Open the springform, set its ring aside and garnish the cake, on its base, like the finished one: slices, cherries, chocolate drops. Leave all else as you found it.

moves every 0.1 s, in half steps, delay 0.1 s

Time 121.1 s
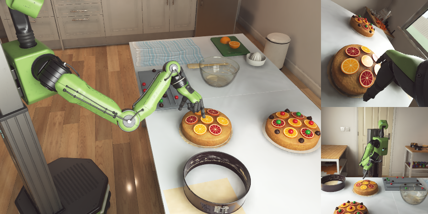C537 R533699508499600492586497449072t515487623i515605624m506543574r490540566e463692486

R497502508500498500500t500514502i500492502
R495504519501492503500t500517500i499488501
R491508542502486505500t500515498i500489500
R488512562504478506500t500510493
R485516577504472506500t501511486i500492489
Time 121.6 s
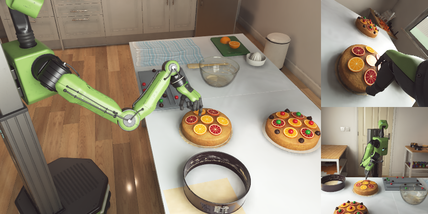C537 R531701516497600494590500457045t515506621i515590625m506543574r490540566e463694491

R484516586504468506500t501510485i501488482
R482516589506466506500t500505491i501490484
R482518591507466505500t500504495i500498492
R482518591505466504500t500502499i500501500
R482520591506466502500t500503500i500497500m500500499r500500499
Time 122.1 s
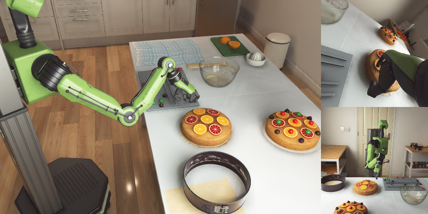C537 R526706539494600496599506486029t516517607i516579608m506543574r490540566e459699504

R482522591506468502500t500501499i500497499m500501500r500499500
R482526591506468502500t500504499i500497499m500500499r500500499
R483526587504468501500t500500499m500500501r500500501
R483528583504468501500
R485526571503474499500
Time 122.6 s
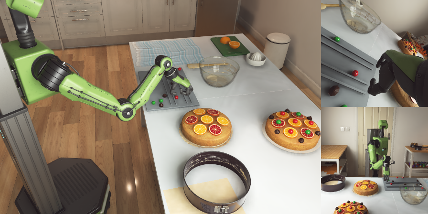C537 R522712561493600498599508515025t516519606i516575608m506543575r490540566e454702518

R489520553503480499500
R492514533503488499500
R496508516m500500499
R499504504500498500500
hold
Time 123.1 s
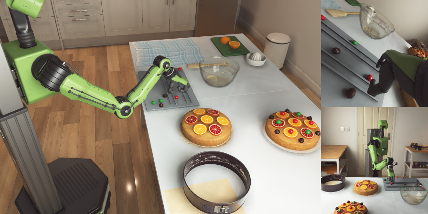C537 R520716569494600498597507525026t516518606i516575608m506543574r490540567e452703522

hold
R497516501t501504500i501496500
R494530500t501511500i501488500
R494536498t501511500i501488500
R496528499t501508500i501495500
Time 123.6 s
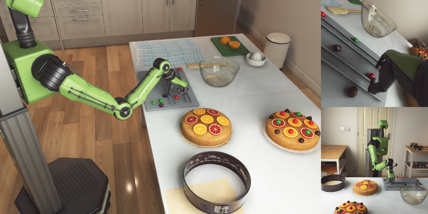C537 R520720569493600498596507525013t517527606i517566608m506543574r490540567e450705521

R498518499i501496500
R499510502t500498500i500498499r500500499
Rt499495499i500495498m500500498r500500497
R500502500t500501500i500498500m500500501r500500499
Rr500500501
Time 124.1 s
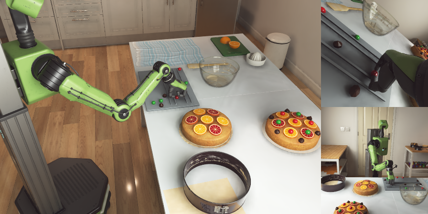C537 R519723569493600498596507525009t517528606i518561607m506543573r490540565e449706520

hold
R500502500t500499500
Rt500501499i500496498m500501498r500500498
Rm500500497r500500497
Rt501503499m500500497
R500498500i501496499m500500497r500500497
R500482500t500502499m500500497r500500497
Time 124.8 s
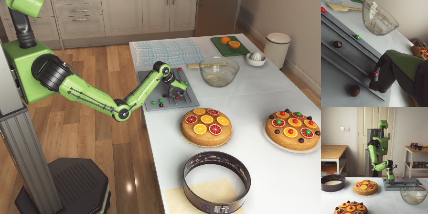C537 R519723569493600498596507525007t518530606i518561608m506543571r490540563e449706520

R502460501m500500497
R504430495m500500497r500501498
R511410487498502499500
R528412463494508498500
R547430441493512495500
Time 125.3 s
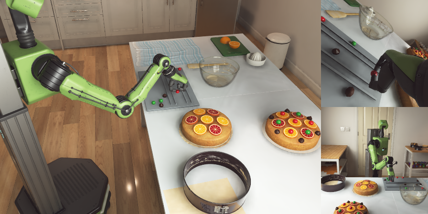C537 R521708567494600497597507524007t518531606i518561608m506543567r490541560e456698522

R560460422491516495500
R568484414489516494500
R571498411489518494500
R571500411491518495500
R571500409493518495500
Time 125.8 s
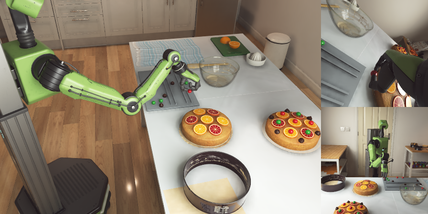C537 R538701546497599490600504509007t518531606i518561608m506543567r490541560e464690512

R570500408493518495500
R570498408495518496500
R570500408498518499500
R571498409502520501500
R568500412506520500500
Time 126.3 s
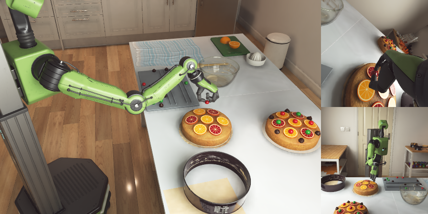C537 R556701522496599486600503493007t518531606i518561608m506543567r490541560e471678503

R560502424512520502500
R546508438515518505500
R530522460513516505500
R519536477512512502500
R510542491508506501500
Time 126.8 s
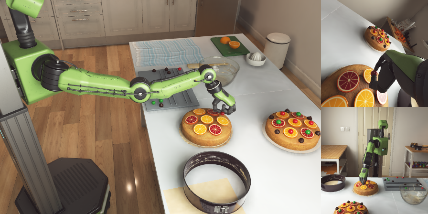C537 R568704507491600498597508477007t518531606i518561608m506543567r490541560e476662502

R503536497504504501500
R499522502
hold
hold
R500500500
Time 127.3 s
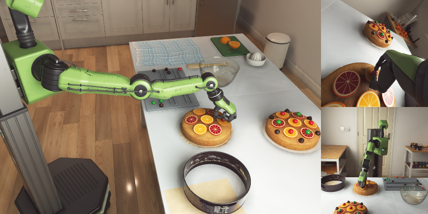C537 R569710506490600501596510475007t518531606i518561608m506543567r490541560e477661502

Rt500501499i500497498r500500499
Rt500501500i500499500
R500498500t500499500i500501500r500500501
R500494500t500497501i500502500r500500501
R500490500t500496500i500504500
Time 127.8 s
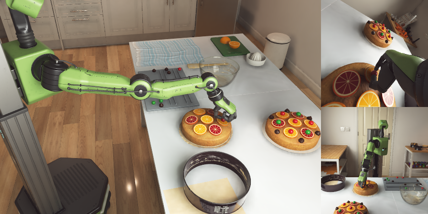C537 R569710506490600501596510475007t518530606i518562609m506543567r490541560e477661502

R499476502498498499500t499494500i499507500m500500501r500500501
R497462508496496499500t498490500i498512499m500500504r500499503
R490462533492488497500t499492501m500500505r500499504
R479470565489480496500t499495500m500500505r500499504
R469488591489476496500r500500503
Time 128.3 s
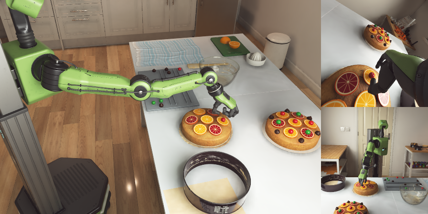C537 R568703510492600497598507480025t516519607i516574608m506543571r490540563e475666504

R463502601492474497500t500500499m500500502
R461510607496474499500
R463510608500476500500m500500501
R465510608504478501500
R465508608504478501500
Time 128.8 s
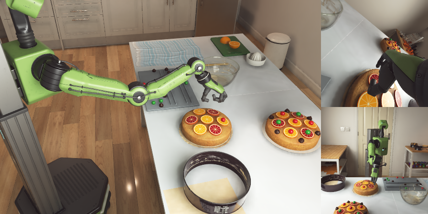C537 R558703536496600491600504502026t516519606i516575607m506543574r490540566e471677514

R465510608506478502500
R465510607506478502500
R465508607506478502500
R463508608506478502500
R463510608508478503500
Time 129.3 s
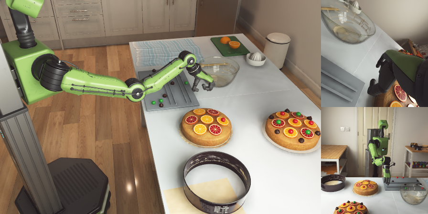C537 R549706563496600495597505522026t516519606i516575607m506543574r490540566e466679527

R465512608508480501500
R465514608506478500500
R465520607506478502500
R467526601504478501500
R468530593503478499500
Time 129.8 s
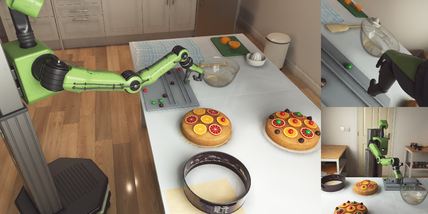C537 R540710591494600499591505541026t516519606i516575607m506543574r490540566e461674540

R474526571503482499500
R482518551503488499500
R490512526
R498506510500498500500
hold
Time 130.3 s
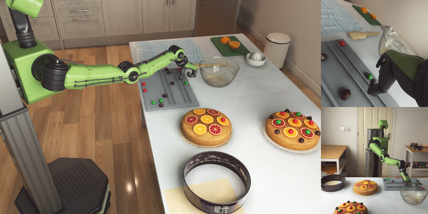C537 R535716605495600500586504552026t516519606i516575607m506543574r490540566e460669546

hold
hold
R497516501t501508500i501492500
R497532501500498500500t501512500i501488500
R497536501i501488500
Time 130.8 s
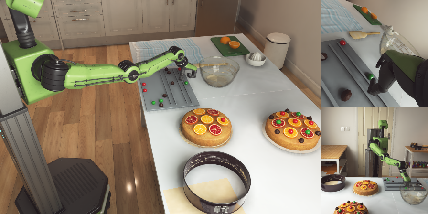C537 R535719605495600499585505552016t517525606i517568608m506543574r490540566e460669546

R497528501i501495500
R498518499t500503500
R500510500t500495499i501498499m500500499r500500499
R500504500t500497500i500498500m500501500r500500501
Rt501502500
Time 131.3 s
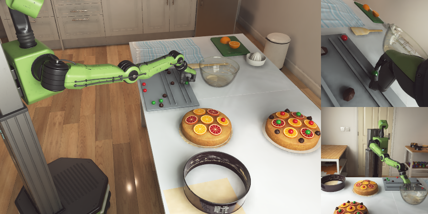C537 R535723605495600499585504553009t517528606i518562607m506543573r490540565e459669546

R500502500t500503501m500500501r500500501
Rt500504500
Rt500500499i500497499m500500499r500500499
Rt500501499i500496498m500500497r500500497
Rt501502499i501495498
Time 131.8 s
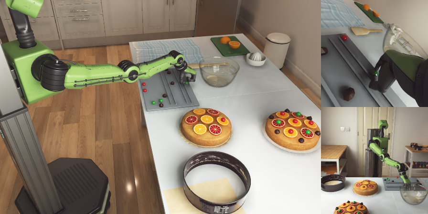C537 R535723605495600499585504553007t517530606i518561608m506544573r490541565e459669546

Ri501496499m500500497r500500497
R500500500m500500497r500500497
R500484500t500502499m500500497r500500497
R501460498
R502428494500502500500m500500497r500501498
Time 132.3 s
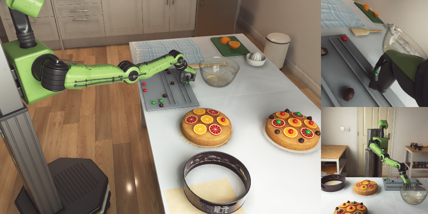C537 R535720605495600499585505552007t518531606i518561608m506544568r490541561e459670546

R502408482499506502500
R510412455499514504500
R517432425499524508500
R521462401498532510500
R522484393499536508500
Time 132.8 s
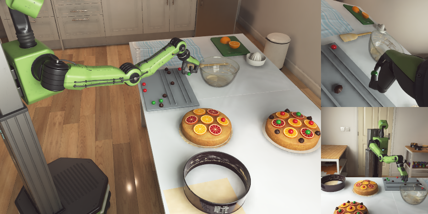C537 R538701591491600500592509538006t518531606i518561608m506544566r490542559e463671540

R523498391497536508500
R523500391497536508500
R523500389498538506500
R523502389499538504500
R523502391497536503500
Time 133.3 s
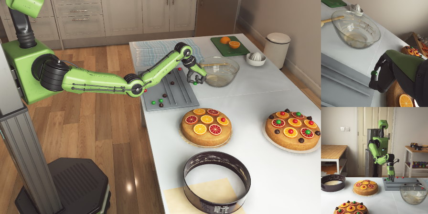C537 R543701563486599503599514506006t518531606i518561608m506544566r490542559e467678526

R521500390497536503500
R520498392497538503500
R520500392497538501500
R520502392498538499500
R520500392498536499500
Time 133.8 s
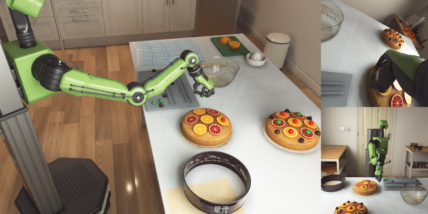C537 R549701536486599506595515472006t518531606i518561608m506544566r490542559e470678511

R519500394498536499500
R519500394498538499500
R518500394499538497500
R519500396501538498500
R518502398503536499500
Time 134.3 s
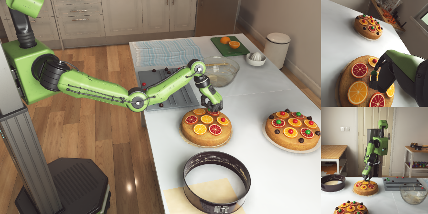C537 R555701508489599510580514442006t518531606i518561608m506544566r490542559e473675498

R518504404503536499500
R513522424503532499500
R509540446503526499500
R504546472500516500500
R501538492500508500500
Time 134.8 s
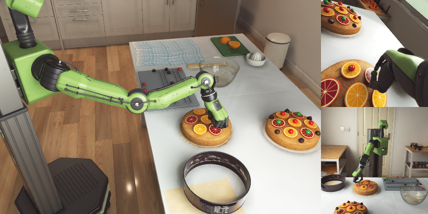C537 R558707491493599515563516424006t518531606i518561608m506544566r490542559e473672492

R497522501
hold
hold
hold
Rt499501499i500497498
R500498500t500501500i500499500
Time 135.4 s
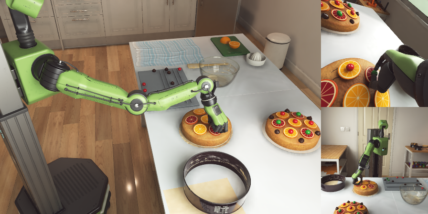C537 R558710491493599515562516424006t518531606i518562608m506544566r490542559e473673492

R500496500t500499500i500501500
R500490500t500497501i500502500
R499474502500496500500t500496500i500504500
R496460505498492499500t499493501i499508499m500500502r500500502
R487458519492484497500t499492499i499512499m500500505r500499504
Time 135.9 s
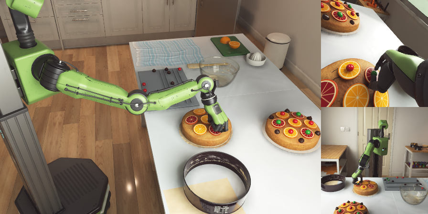C537 R558707491493599515564516425011t518528607i518565608m506544566r490542559e473672491

R474468535486476497500t499492500m500500506r500499505
R464484551484470496500i499505500m500500505r500499504
R457498559484468498500m500500503
R453506566485466501500m500500502
R449506569489464502500r500500501
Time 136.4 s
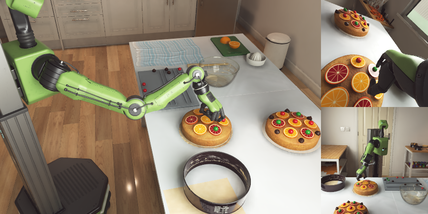C537 R550702502494600501580505441026t517519607i516575608m506543573r490540565e469683491

R447506574490464503500
R447504576492464504500
R443506579494464504500
R443506579496464505500
R443506581497462503500
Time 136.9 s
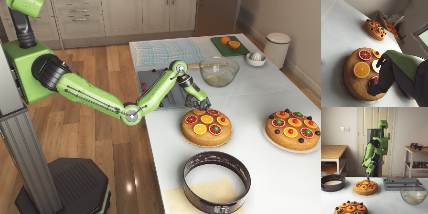C537 R535703520493599491595504469026t517519607i516575608m506543574r490540566e463693497

R442506583499462504500
R440506582501464504500
R440506582501464504500
R440506582502464505500
R440506582503462503500
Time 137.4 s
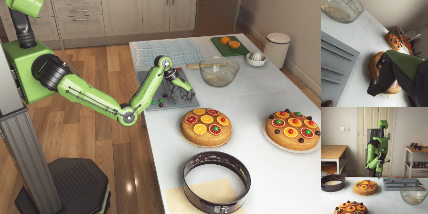C537 R520705541494599488600506503026t517519607i516575608m506544574r490540566e457701507

R438506584503462503500
R438506584506462502500
R438506582506464502500
R438506582508464501500
R438506584508464501500
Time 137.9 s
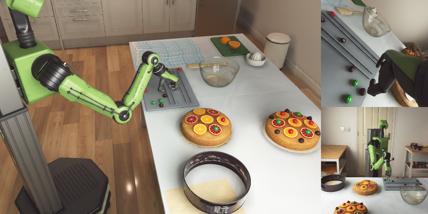C537 R504706562496599490593507536026t517519607i516575608m506544574r490540566e447708521

R438506584508464501500
R436508583509464499500
R436510583509464499500
R436514581509464499500
R438518582507464498500
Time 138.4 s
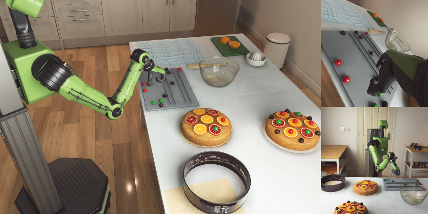C537 R489708583499600497576503564026t517519607i516575608m506544574r490540566e434711534

R440526578506464500500
R444528571504466501500
R457526554502474501500
R471518538502482501500
R484512520500490500500
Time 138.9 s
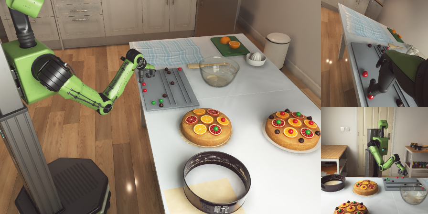C537 R476715600500600500556500583026t517519607i516575608m506544574r490540566e422712543

R493506508
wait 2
R500500500
hold
R500502500t500504500i500496500
R498516499t501512500i501488500
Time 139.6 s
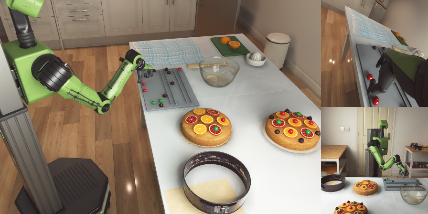C537 R474716602500600500553500585025t517519607i516574608m506544574r490540566e421713543

R498528499i501488500
R498532499i501495500
R498528499t500505500i500496500
R500518500t499494499i500498499m500500499r500500499
R500510500t500495500i501497500m500500501r499500500
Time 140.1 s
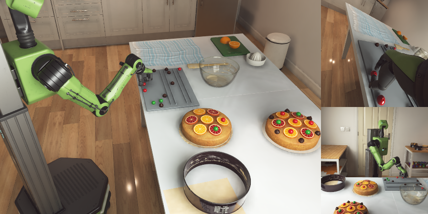C537 R474723602500600500553500585008t517531607i518563608m506543574r490540566e419715541

Rt500501500i500499500
Rt501503500i500501500m500500501r500500501
R500500500t500505499
Rt500500499i500497499m500500499r501500500
Rt500501499i500495499m500500497r500500497
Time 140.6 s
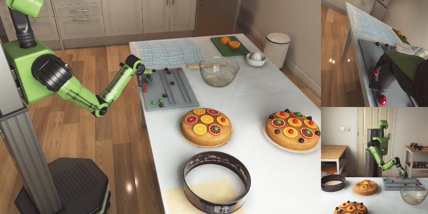C537 R474723602500600500553500585008t517531606i518563608m506543574r490540566e418715541

hold
Rt501503499m500500497r500500497
Rm500500497r500500497
R500498500t500503499m500500497
R500482500i501496499m500500497r500501497
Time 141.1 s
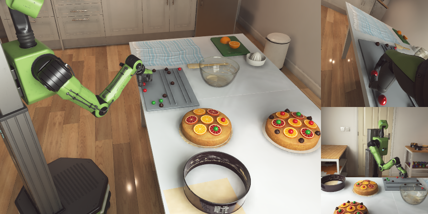C537 R474723602500600500553500585007t518531607i518561608m507543569r490540561e418715541

R500460500m500500497
R501432496500502500500
R508414490499504502500
R520416469496514505500
R533430450494524506500
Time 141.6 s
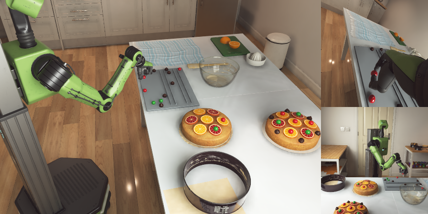C537 R476706599498600499557502582007t518531607i518561608m507543567r490541559e426709545

R539456440495532507500
R540480436499534504500
R541496434500536500500
R542500432503536497500
R542500432504536495500
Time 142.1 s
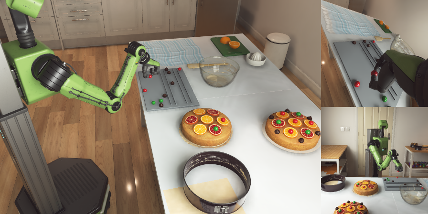C537 R486701583496600499579504561007t518531607i518561608m507543567r490541559e438708536

R540500432502536494500
R542500430501536496500
R543500428501536496500
R543500428502536494500
R543500428502536494500
